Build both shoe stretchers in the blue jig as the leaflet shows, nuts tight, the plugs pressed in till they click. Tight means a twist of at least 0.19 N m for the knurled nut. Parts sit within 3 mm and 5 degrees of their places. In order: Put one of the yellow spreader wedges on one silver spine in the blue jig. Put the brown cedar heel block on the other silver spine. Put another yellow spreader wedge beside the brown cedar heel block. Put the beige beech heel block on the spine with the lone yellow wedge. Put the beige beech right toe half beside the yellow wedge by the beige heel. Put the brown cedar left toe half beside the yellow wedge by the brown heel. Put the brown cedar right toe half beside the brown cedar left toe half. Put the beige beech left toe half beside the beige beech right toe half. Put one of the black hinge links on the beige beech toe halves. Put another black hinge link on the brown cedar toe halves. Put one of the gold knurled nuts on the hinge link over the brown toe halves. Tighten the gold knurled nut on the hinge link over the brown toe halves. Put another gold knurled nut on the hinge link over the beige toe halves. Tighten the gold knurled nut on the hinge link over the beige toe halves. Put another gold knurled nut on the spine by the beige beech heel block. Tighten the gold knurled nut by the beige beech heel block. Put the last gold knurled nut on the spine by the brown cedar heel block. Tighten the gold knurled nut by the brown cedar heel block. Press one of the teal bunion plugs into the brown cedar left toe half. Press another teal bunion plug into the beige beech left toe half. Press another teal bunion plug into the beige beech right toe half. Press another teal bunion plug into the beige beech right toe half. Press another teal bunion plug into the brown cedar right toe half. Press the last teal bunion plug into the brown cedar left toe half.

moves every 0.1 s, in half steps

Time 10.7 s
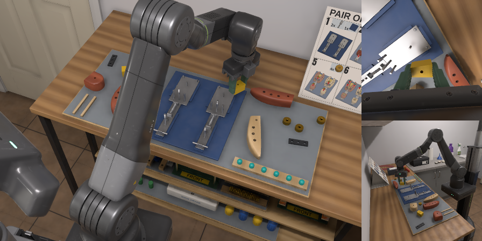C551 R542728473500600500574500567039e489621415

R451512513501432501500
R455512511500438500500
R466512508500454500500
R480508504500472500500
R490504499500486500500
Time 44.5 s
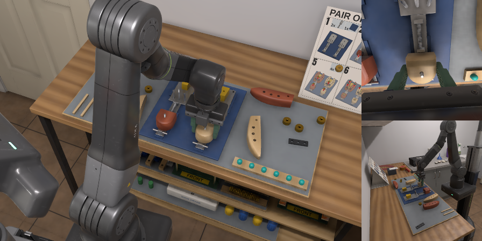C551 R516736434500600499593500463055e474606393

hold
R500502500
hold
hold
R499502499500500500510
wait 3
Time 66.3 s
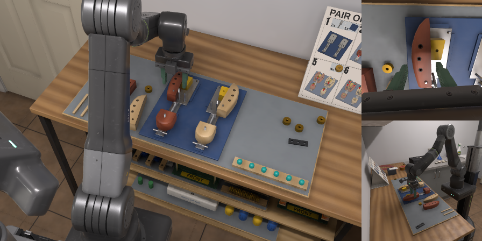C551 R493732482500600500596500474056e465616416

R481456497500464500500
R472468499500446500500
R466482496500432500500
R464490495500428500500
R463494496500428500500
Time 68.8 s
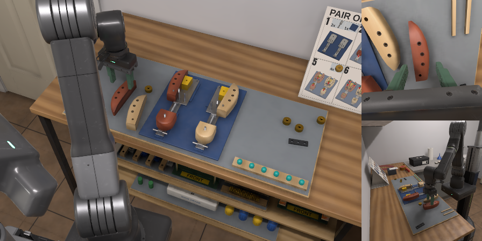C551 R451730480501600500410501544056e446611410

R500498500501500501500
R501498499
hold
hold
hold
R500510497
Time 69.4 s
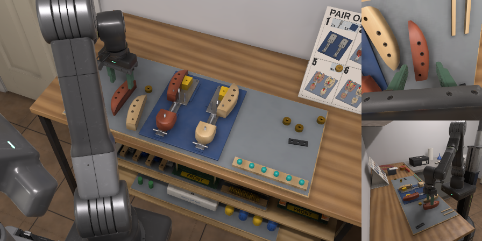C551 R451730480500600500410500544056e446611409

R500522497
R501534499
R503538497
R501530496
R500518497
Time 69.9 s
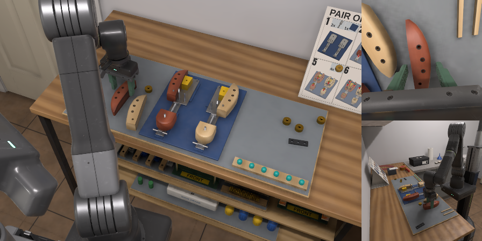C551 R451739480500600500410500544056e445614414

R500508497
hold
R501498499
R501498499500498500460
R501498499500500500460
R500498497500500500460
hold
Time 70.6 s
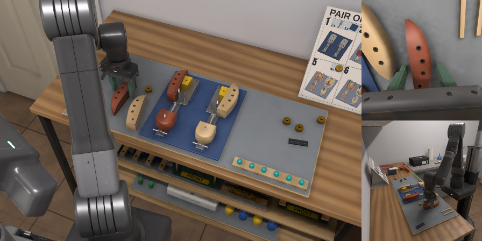C551 R451740480500600500410500544055e445615415

R500498497500500500460
R501498499500500500462
hold
hold
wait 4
R501480499500502500500
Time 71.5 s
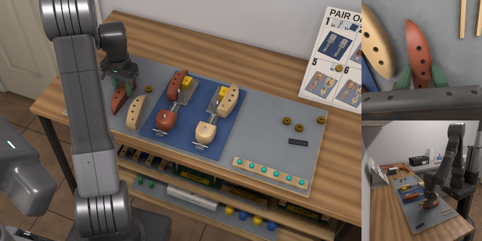C551 R451740480500600500410500544037e445615415

R505462497500508500500
R520452496500532500500
R535452497500558500500
R544458496500570500500
R545466495500572500500
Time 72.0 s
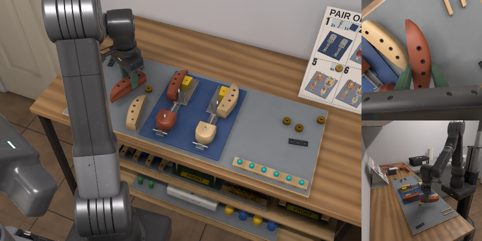C551 R459728479500600500438500579037e449611409

R545474495500574500500
R547478496500574500500
R547480496499574499500
R545482495499574499500
R545484495500574500500
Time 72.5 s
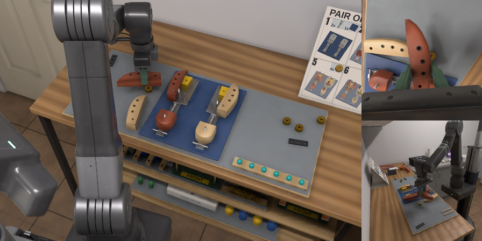C551 R471722479500600499506501600037e454609406

R545484495500574500500
R544486496501574499500
R544488496501574499500
R545490495500574500500
R545492495500574500500
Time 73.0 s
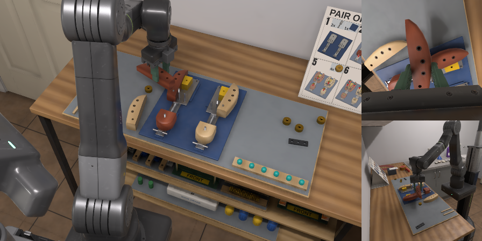C551 R484720478500600500570500571037e459609405

R544492496500574500500
R544494496500574500500
R544496496500572500500
R545498495500572500500
R545500495500574500500
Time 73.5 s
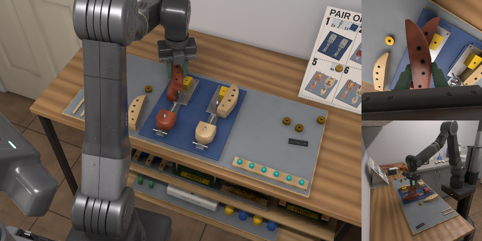C551 R497719477499600500600501508037e464610406

R544504496500574500500
R541508496500570500500
R537512495500562500500
R527514497501544499500
R515510498500528497500
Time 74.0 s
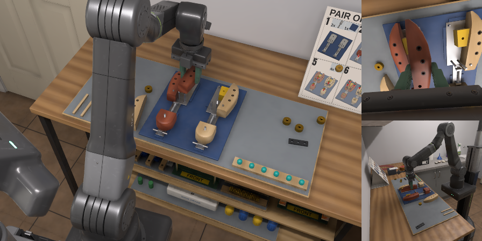C551 R506722477500600500589500455037e469612409

R507504498500514500500
R501500499
R500500497500500500500
hold
R499500499
R499510499
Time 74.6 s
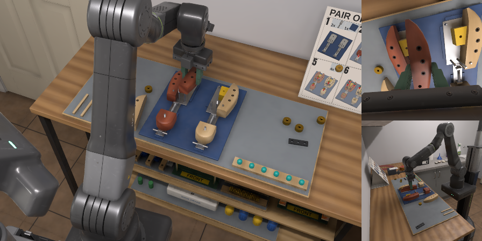C551 R507723477499600500587500451037e470612409

R497520497
R497518497
R499512499
R500512497
R500514497
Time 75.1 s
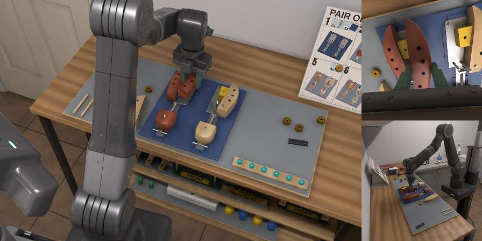C551 R507728476499600500587500451037e470614412

R500514497
R499516499
R499520499500498500500
R499522499500496500500
R499516499500496500500
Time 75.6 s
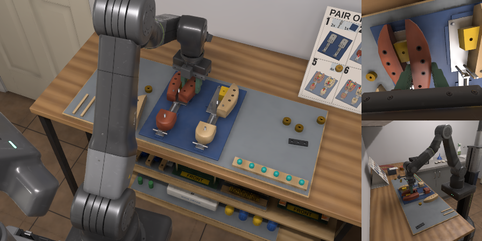C551 R507733476499600500588500452037e471616415

R499512499
R499514499
R499514499
hold
R501500499
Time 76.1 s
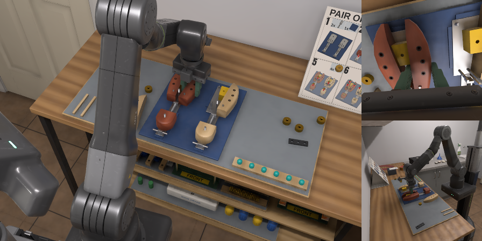C551 R507737477499600500588500453037e472617417

hold
hold
R499500499500500500510
hold
hold
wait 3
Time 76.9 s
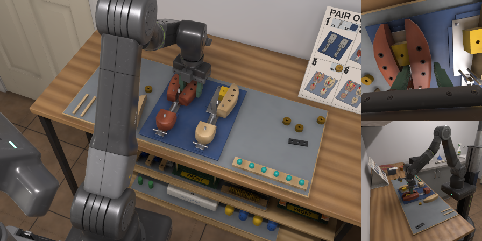C551 R507737477499600499588500453047e472617417

R500478497501500499500
R496458496501500499509
R472442486501496499500
R445438475500490500500
R414454458499484501500
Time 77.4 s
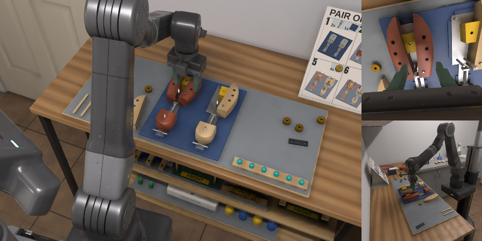C551 R501726474501600500590500456056e467611408

R395480449499482501500
R388500448500480500500
R389512447500480500500
R398520449499480501500
R408524455500482503500
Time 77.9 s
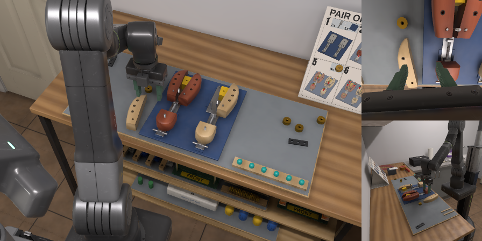C551 R471726460501600500597499474056e454604395

R433524467501488501500
R459520480500494500500
R482510490
hold
hold
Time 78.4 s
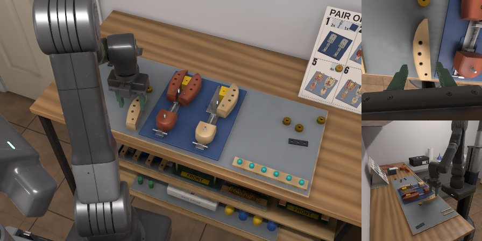C551 R461730455501600500598499480056e451604393

hold
R500512500
R500524500
R501534499
R501536499
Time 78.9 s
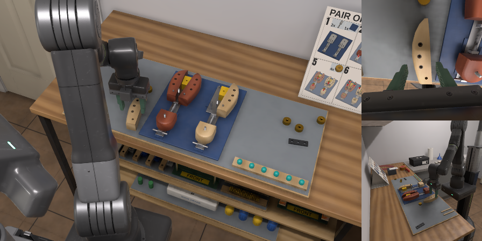C551 R461735455500600500598500480056e450605397

R500530500
R500520500
hold
hold
R500498497500498500460
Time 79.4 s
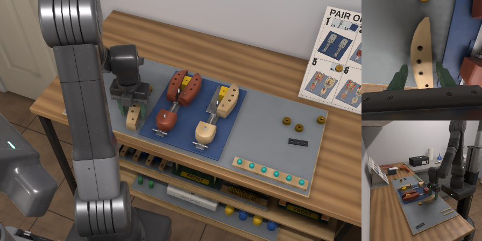C551 R461740456500600500598500480056e450607401

R500500497500498500460
R501500499500500500460
hold
R501498499501500501460
R501498499501500501490
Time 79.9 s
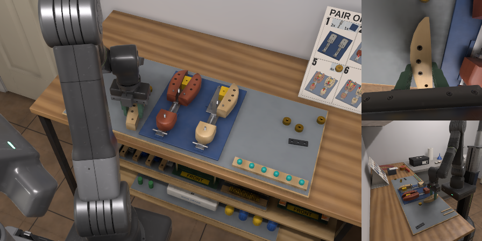C551 R461740455500600500598500480037e450607401

R500498497500500500490
R499500499500500500490
hold
hold
R501498499500500500500
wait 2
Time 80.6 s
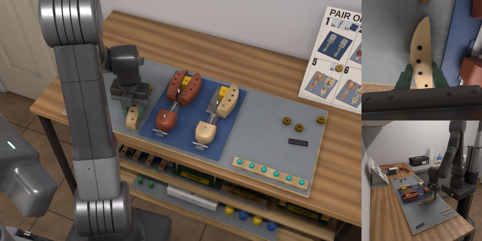C551 R461740455500600500598500480037e450607401

R499484499
R503464500
R524444503500502500500
R549430509
R572432516500502500500
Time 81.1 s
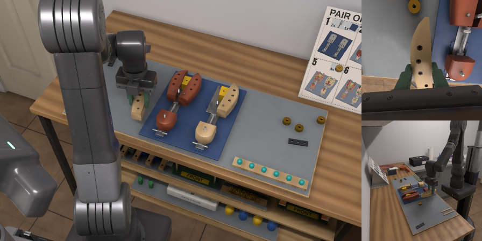C551 R468727457500600500598500479037e453604393

R587444519500502500500
R596456522499504499500
R600464523499504499500
R603474523
R603482523501504499500
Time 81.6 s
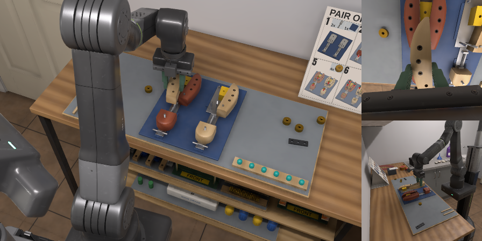C551 R496717463499600499597501477037e462605394

R603492523
R603502523501504499500
R592516520
R577526516500502500500
R552526511
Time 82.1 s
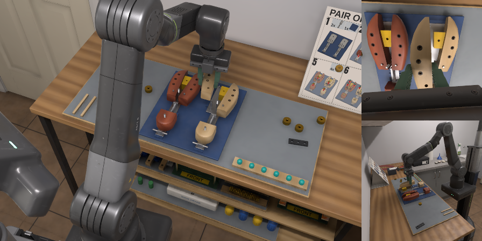C551 R521720469499600500596501474037e475611405

R527522506500502497500
R508512500
hold
R499498499
hold
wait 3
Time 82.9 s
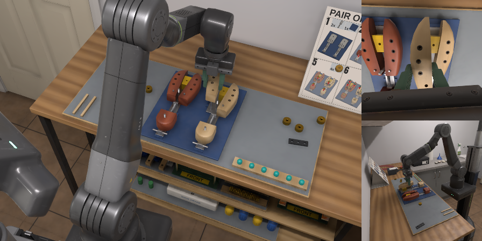C551 R523723470500600499596500473037e477613408

R496498499
hold
hold
hold
R499510499
R499520499
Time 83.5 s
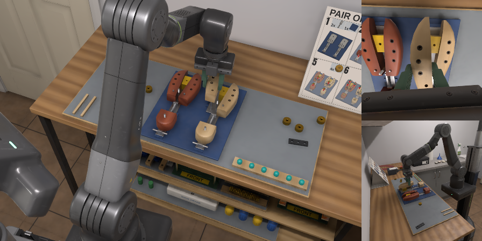C551 R523724470500600499596500473037e477613408

R499520499
R499514499
R499512499
R499512499
R499516499501500501500
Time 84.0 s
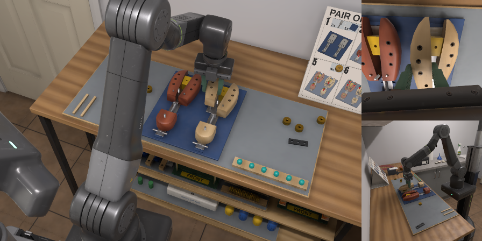C551 R523729470500600499596500473037e478615411

R499518499
R500520497500502500500
R500520497500504500500
R500516497
R500512500
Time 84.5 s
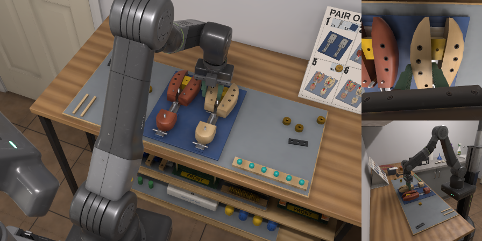C551 R523734470500600500596500472037e480617413

R499512499
R499514499
R499508499
hold
hold
R499500499500500500510
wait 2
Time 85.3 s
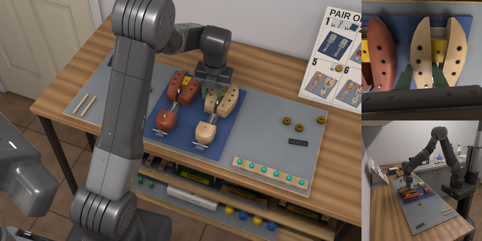C551 R523737470500600500596500471037e480618414

hold
hold
hold
hold
hold
R499480499
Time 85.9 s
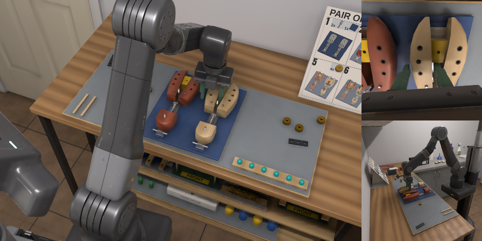C551 R523737470500600499596500472047e480618415

R503458497501500499529
R523442483
R546440469500498500500
R574456453
R595480442500496500500
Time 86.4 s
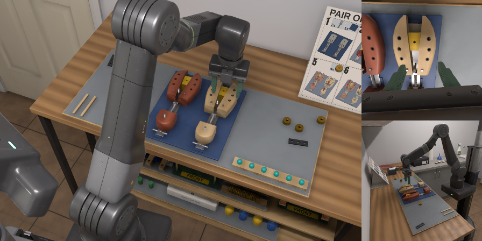C551 R536724462500600500596500473074e482613406

R603496436500496500500
R603502436500496500500
R601510435500496500500
R601514435499496499500
R601520438499496499500
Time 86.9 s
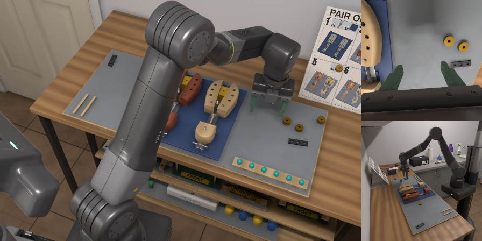C551 R565726444499600500597501477076e497617402

R597524439501496499500
R590528441
R581530449499498499500
R556526464499498499500
R533520478
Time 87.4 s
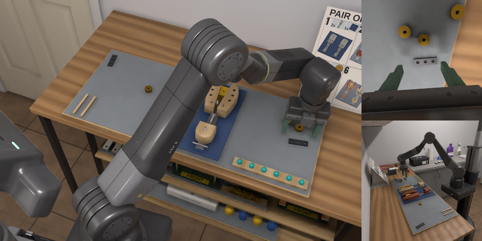C551 R587734431499600500598501479076e514626400

R512508489
R501502496
hold
hold
R497518500
R497536500
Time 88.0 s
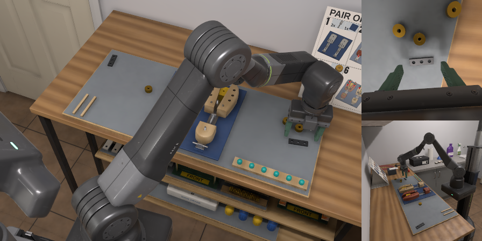C551 R588737431500600500598500479076e516628400

R499538499
R497528497
R497516497
hold
hold
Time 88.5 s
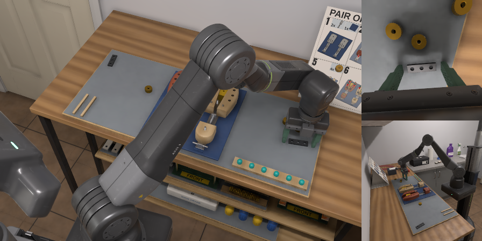C551 R588744430500600500598500479076e518631402

R499498499500498500460
R499498499500498500460
R497498500501500499460
hold
R497496497500500500460
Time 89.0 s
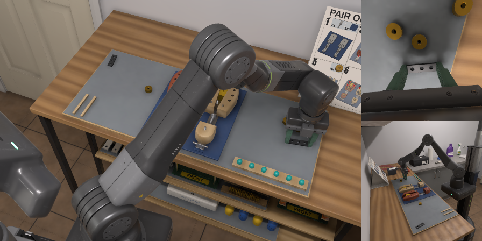C551 R588744431500600500598500480057e518631402

R499496499500500500490
R499498499500500500490
R497498500500500500490
hold
R499498499
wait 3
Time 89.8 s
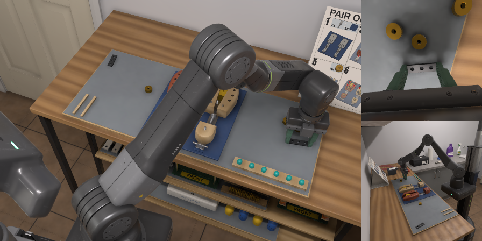C551 R588744431500600500598500480057e518631402

R494478500
R485458505500502500500
R454444518500504500500
R424440534500506500500
R405442543500508500500
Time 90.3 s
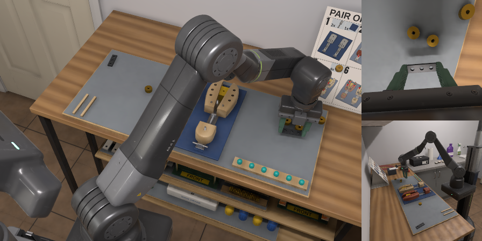C551 R579733435500600500597500477057e509623401

R396450547500508500500
R392458548500508500500
R391462550501508501500
R391468550500508503500
R391474550500510503500
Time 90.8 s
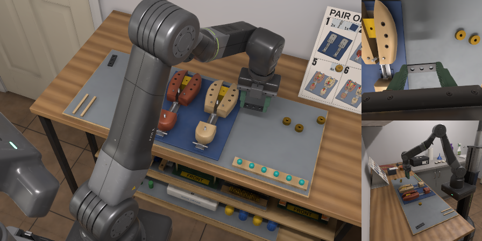C551 R549722449500600500595500469057e489613400

R394482547500510500500
R403492542500508500500
R429502531
R459508519501502501500
R479506508501502501500
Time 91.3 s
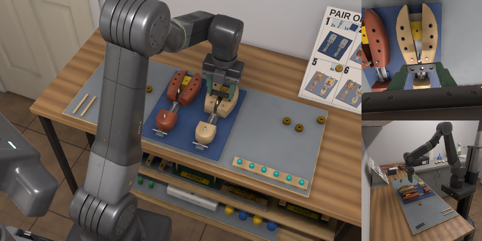C551 R528720459500600500593500463057e478610401

hold
hold
hold
R500508497
R500518497
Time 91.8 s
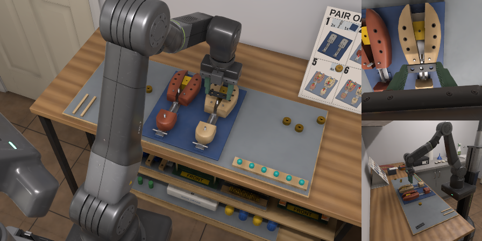C551 R527722460500600500593500463057e478610402

R499524499
R500522500
R499518499
R499514499
R499512499
